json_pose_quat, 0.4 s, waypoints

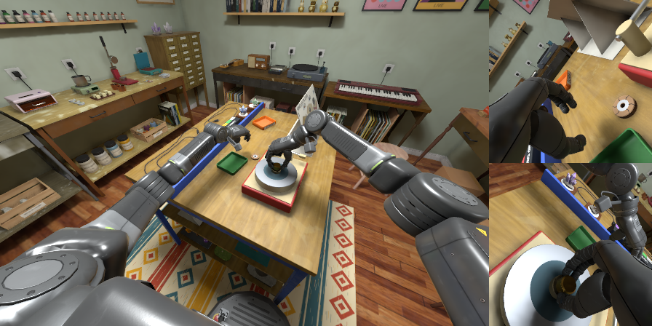R 544 71 130, 0 0 -100, -2 100 0, 24, tips 16 26 125, 24 65 125, 6 65 126, -10 40 66, -22 39 59. L 695 275 87, 41 3 -91, -84 41 -36, 43, tips 15 -18 124, 24 -76 126, 6 -76 125, -10 -40 66, -21 -40 59. Base. Camera 60 32 576, 69 25 -68, 34 -94 0
{"right": {"position": [0.544, 0.071, 0.130], "rotation": [0.001, -0.010, 1.000, -0.001], "gripper": 0.024, "thumb": [0.016, 0.026, 0.125], "index": [0.024, 0.065, 0.125], "middle": [0.006, 0.065, 0.126], "ring": [-0.010, 0.040, 0.066], "little": [-0.022, 0.039, 0.059]}, "left": {"position": [0.695, 0.275, 0.087], "rotation": [0.183, -0.533, 0.820, -0.100], "gripper": 0.043, "thumb": [0.015, -0.018, 0.124], "index": [0.024, -0.076, 0.126], "middle": [0.006, -0.076, 0.125], "ring": [-0.010, -0.040, 0.066], "little": [-0.021, -0.040, 0.059]}, "base": [0.000, 0.000, 0.000]}

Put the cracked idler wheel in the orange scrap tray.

{"right": {"position": [0.541, 0.071, 0.129], "rotation": [-0.001, 0.312, 0.950, 0.001], "gripper": 0.006, "thumb": [0.016, 0.041, 0.120], "index": [0.023, 0.060, 0.123], "middle": [0.006, 0.058, 0.122], "ring": [-0.010, 0.040, 0.063], "little": [-0.021, 0.040, 0.057]}, "left": {"position": [0.695, 0.274, 0.087], "little": [-0.022, -0.040, 0.059]}}
